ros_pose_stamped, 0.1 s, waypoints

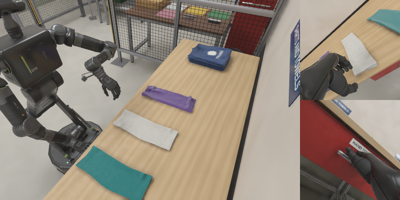R 445 -129 640, 78 1 -62, 62 0 78, 0, tips 65 95 80, 24 80 105, 5 84 111, -13 79 106, -32 101 104. L 448 128 962, 0 0 -100, -100 1 0, 42, tips 15 -18 124, 21 -75 125, 4 -76 125, -12 -76 122, -28 -78 109. Base. Camera 1053 -459 1761, -34 61 -72, 88 48 0
right_pose: {position: {x: 0.4453, y: -0.1292, z: 0.6398}, orientation: {x: 0.637, y: 0.636, z: 0.310, w: 0.305}}
right_gripper: {position: 0.0000}
right_thumb: {thumb_x: 0.0647, thumb_y: 0.0954, thumb_z: 0.0796}
right_index: {index_x: 0.0235, index_y: 0.0804, index_z: 0.1052}
right_middle: {middle_x: 0.0047, middle_y: 0.0841, middle_z: 0.1111}
right_ring: {ring_x: -0.0131, ring_y: 0.0785, ring_z: 0.1057}
right_little: {little_x: -0.0322, little_y: 0.1007, little_z: 0.1042}
left_pose: {position: {x: 0.4484, y: 0.1277, z: 0.9620}, orientation: {x: 0.705, y: -0.709, z: 0.001, w: 0.003}}
left_gripper: {position: 0.0421}
left_thumb: {thumb_x: 0.0149, thumb_y: -0.0184, thumb_z: 0.1242}
left_index: {index_x: 0.0207, index_y: -0.0755, index_z: 0.1253}
left_middle: {middle_x: 0.0040, middle_y: -0.0756, middle_z: 0.1253}
left_ring: {ring_x: -0.0125, ring_y: -0.0758, ring_z: 0.1217}
left_little: {little_x: -0.0277, little_y: -0.0777, little_z: 0.1090}
base: {forward: 0.0000, left: 0.0000, turn_left: 0.000}

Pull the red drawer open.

right_pose: {position: {x: 0.4450, y: -0.1292, z: 0.6386}, orientation: {x: 0.634, y: 0.636, z: 0.313, w: 0.309}}
right_thumb: {thumb_x: 0.0644, thumb_y: 0.0960, thumb_z: 0.0790}
right_index: {index_x: 0.0236, index_y: 0.0803, index_z: 0.1052}
right_middle: {middle_x: 0.0047, middle_y: 0.0839, middle_z: 0.1111}
right_ring: {ring_x: -0.0131, ring_y: 0.0784, ring_z: 0.1057}
right_little: {little_x: -0.0317, little_y: 0.1003, little_z: 0.1043}
left_pose: {position: {x: 0.4484, y: 0.1270, z: 0.9621}, orientation: {x: 0.703, y: -0.711, z: 0.000, w: 0.001}}
left_gripper: {position: 0.0426}
left_thumb: {thumb_x: 0.0147, thumb_y: -0.0181, thumb_z: 0.1240}
left_index: {index_x: 0.0207, index_y: -0.0757, index_z: 0.1254}
left_middle: {middle_x: 0.0039, middle_y: -0.0766, middle_z: 0.1253}
left_ring: {ring_x: -0.0123, ring_y: -0.0751, ring_z: 0.1223}
left_little: {little_x: -0.0275, little_y: -0.0772, little_z: 0.1090}
base: {forward: -0.0004, left: 0.0000, turn_left: 0.000}
